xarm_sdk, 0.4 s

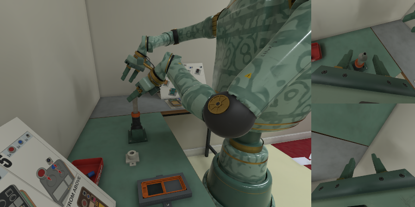R 530 -263 236, 56 -2 -83, 55 76 35, 50. L 472 -67 195, 68 -36 -64, -46 -89 1, 60. Base. Camera 400 539 374, -2 -94 -33, -100 3 -2
right.set_servo_cartesian([530.1, -263.0, 236.3, 157.0, 26.0, 133.7])
right.set_gripper_position(385)
left.set_servo_cartesian([472.4, -67.3, 195.0, 179.4, -50.3, -27.1])
left.set_gripper_position(463)
base.move(0.0, 0.0, 0.0)

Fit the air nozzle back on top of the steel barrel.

right.set_servo_cartesian([530.2, -263.1, 236.3, 156.9, 26.0, 133.6])
left.set_servo_cartesian([466.7, -63.8, 199.3, 179.6, -50.5, -27.2])
base.move(-0.1, 0.0, 0.0)
